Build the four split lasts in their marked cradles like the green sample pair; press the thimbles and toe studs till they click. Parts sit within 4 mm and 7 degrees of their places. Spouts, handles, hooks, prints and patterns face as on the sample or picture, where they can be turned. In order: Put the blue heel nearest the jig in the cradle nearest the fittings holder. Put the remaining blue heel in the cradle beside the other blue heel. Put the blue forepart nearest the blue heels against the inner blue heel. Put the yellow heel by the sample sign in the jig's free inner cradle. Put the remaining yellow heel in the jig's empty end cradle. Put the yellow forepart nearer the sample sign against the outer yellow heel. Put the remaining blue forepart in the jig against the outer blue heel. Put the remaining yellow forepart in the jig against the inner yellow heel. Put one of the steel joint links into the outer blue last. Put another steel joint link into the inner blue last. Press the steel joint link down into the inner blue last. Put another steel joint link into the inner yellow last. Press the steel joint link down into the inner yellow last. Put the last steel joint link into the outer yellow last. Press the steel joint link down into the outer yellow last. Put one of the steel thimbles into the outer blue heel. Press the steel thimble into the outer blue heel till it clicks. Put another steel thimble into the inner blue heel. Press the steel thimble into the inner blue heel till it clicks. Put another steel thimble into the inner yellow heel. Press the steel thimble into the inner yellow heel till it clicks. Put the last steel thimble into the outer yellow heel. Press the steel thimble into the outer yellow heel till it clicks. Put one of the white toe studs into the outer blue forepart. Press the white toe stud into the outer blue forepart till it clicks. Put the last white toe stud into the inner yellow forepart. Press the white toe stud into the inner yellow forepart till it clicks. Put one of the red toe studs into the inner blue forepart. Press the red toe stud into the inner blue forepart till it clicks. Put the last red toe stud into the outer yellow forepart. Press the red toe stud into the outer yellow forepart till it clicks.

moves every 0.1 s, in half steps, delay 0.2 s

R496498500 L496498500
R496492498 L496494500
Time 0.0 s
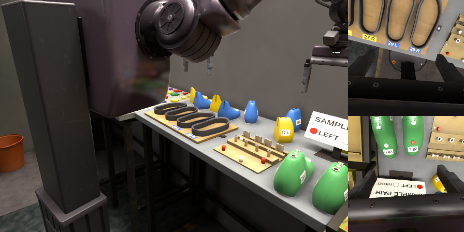C521 R606541404500600500428500569110e563454344 L525541492500600500572500431110e452460502

R496478498e503482508 L496480498e505484498
R496462498e503464508 L496464498e505466498
R496450500e501454509 L496452498e505456498
R496450500e501456509 L496450500e505458498
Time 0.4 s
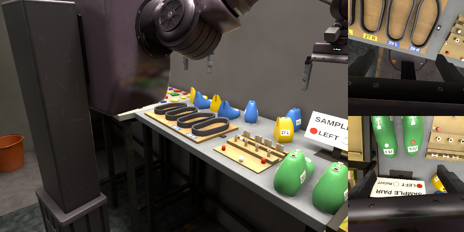C521 R606538404500600500428500569110e563452344 L525538492500600500572500431110e451458502

R496454498e502458510 L496454500e505460498
R498460499e503460508 L498460499e505462498
R497468501e505464509 L498470499e506466500
Re506476507 L497484501e506480502
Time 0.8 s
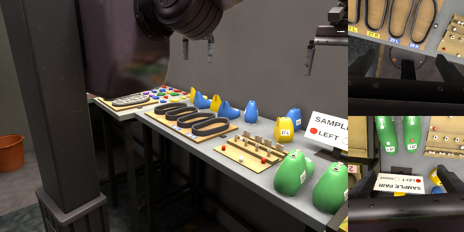C521 R606528404500600500428500569110e562443344 L525528492500600500572500431110e451448501

R496496498 L496496500
hold
hold
hold
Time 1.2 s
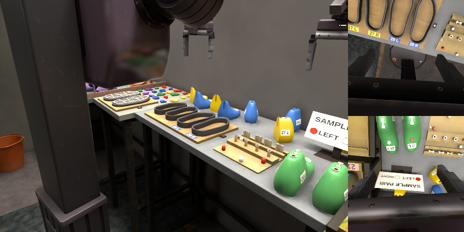C521 R606526404500600500428500569110e563437344 L525525492500600500572500431110e452443502

L486498507e494492498
L474498520e480480496
L453498539e460474498
L433498556e440482507
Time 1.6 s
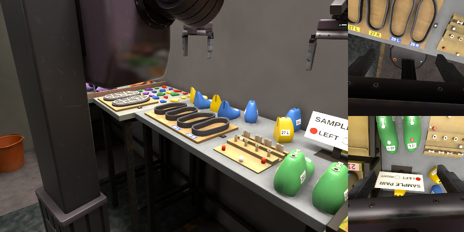C521 R606525404500600500428500569110e563437344 L524525494500600500572500431110e451443502

L414498574e425496518
L402498587e418504520
L396500591e415510516
L398500587e421512512
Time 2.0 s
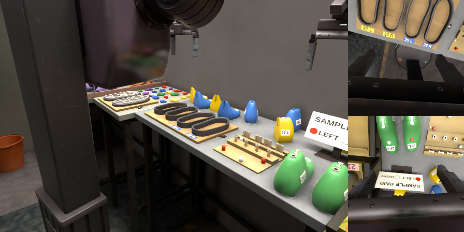C521 R606525404500600500428500569110e563437344 L509525507500600500572500431110e437439503

L400498588e425514507
L402498587e434516502
L412500575e448514500
L428498563e463510500
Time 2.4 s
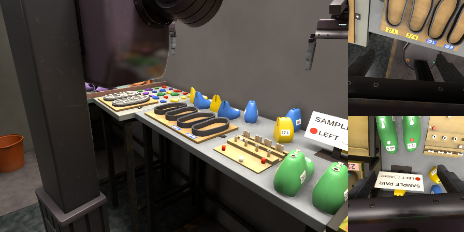C521 R606525404500600500428500569110e563437344 L487525527500600500572499431110e418442506

L449498544e480508500
L469498526e492504499
L486498512
L496498500
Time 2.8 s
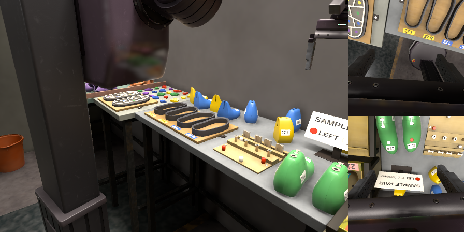C521 R606525404500600500428500569110e563437344 L473525539500600500572499431110e407445506

hold
hold
hold
hold
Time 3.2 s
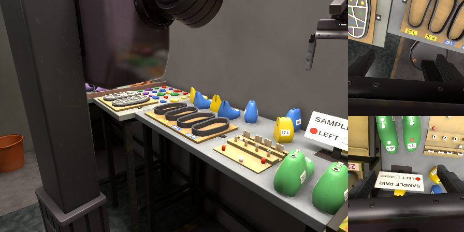C521 R606525404500600500428500569110e563438344 L472525540500600500572500431110e407445506

L497498497
hold
L497498497
hold
L496498498
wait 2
R500498496
R502496490
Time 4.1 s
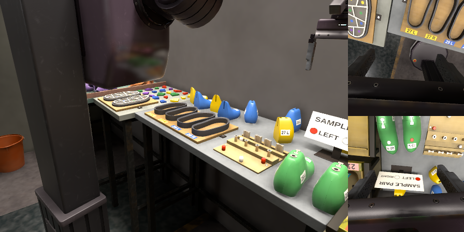C521 R606525404500600500428500569110e563438344 L472525540500600500572500431110e406445506

R505494483503502499500
R508494477504504500500
R510494472504504500500
R511494468504504500500e494500484
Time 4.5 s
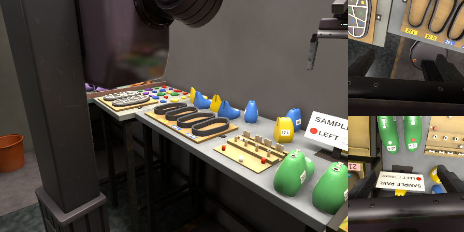C521 R607525402500600501428500569110e562438342 L472525540500600500572500431110e406445506

R511494463506504500500e492500479
R513496460506504500500e492508473
R512498455508506501500e493514471
R510502452507506503500e492516468
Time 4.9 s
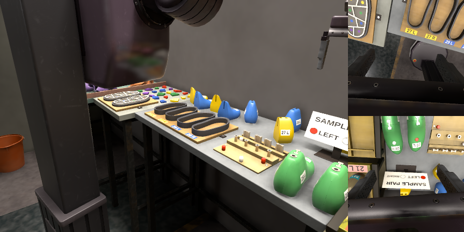C521 R610524396500600505430496571110e561439336 L472525540500600500572500431110e406445506

R507504453509504504500e491518466
R504510454512504503500e491522464
R501516457514502504500
R497520462513500505500
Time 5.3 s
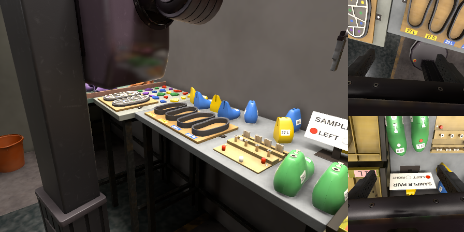C521 R613524386498599511433490574110e558443328 L472525540500600500572500431110e406445506

R493526466515500506500
R489532474517498507500e498544469
R485536483516494509500e501550472
R479540493516492509500e505554478
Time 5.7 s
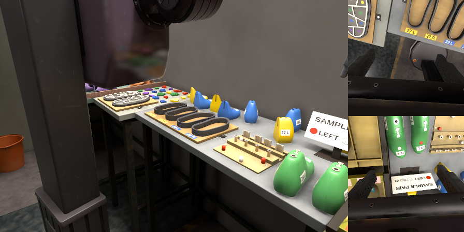C521 R613529378494597522434479573110e556450318 L472525540500600500572500431110e406445506

R476544505518490508500e506558481
R473544517518486508500e510558487
R469544528518482508500e515560495
R467544538518480508500e517560501
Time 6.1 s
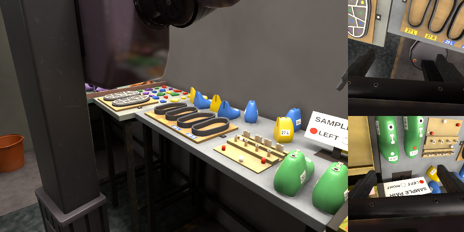C521 R609538376486593535432466565110e556462312 L472525540500600500572500431110e407445506

R466540549519478506500e521562507
R463534556520476504500e522558514
R462528564518472503500
R460524568516468503500
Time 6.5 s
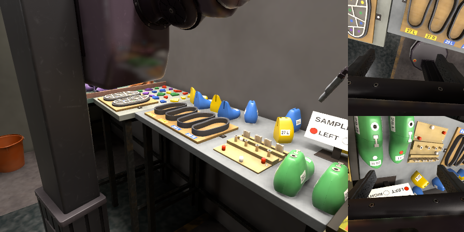C521 R603548384475586545426453548110e559474312 L472525540500600500572500431110e407445506

R461520571515468500500
R464514569514468497500e532536542
R464508565513466495500e531516544
R466500564512464492500e535508550
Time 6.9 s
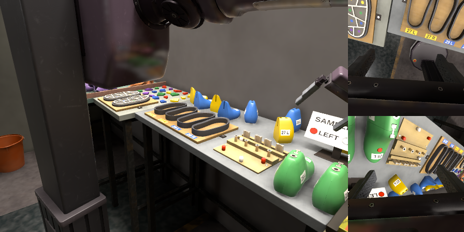C521 R595554399463579548418447523110e565484318 L472525540500600500572500431110e407445506

R471498557508464491500e531504554
R477500549504464486500e530496556
R487502540502464479500e530484552
R496502531499464476500e524478551
